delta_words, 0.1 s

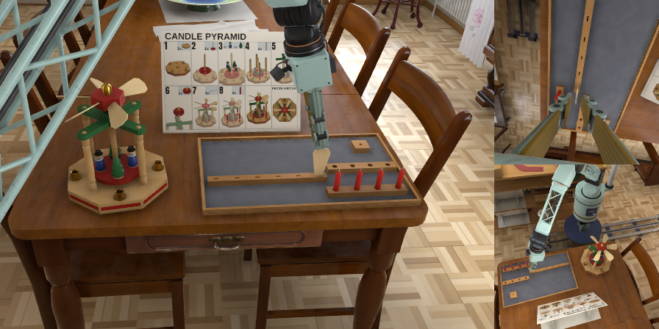R 207 639 1060, 26 97 3, -12 0 99, 25. Base. Camera 1544, 2 57 82, 100 -4 0

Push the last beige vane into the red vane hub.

R right 1 down 4 away 1 tipaway 0 B500500500
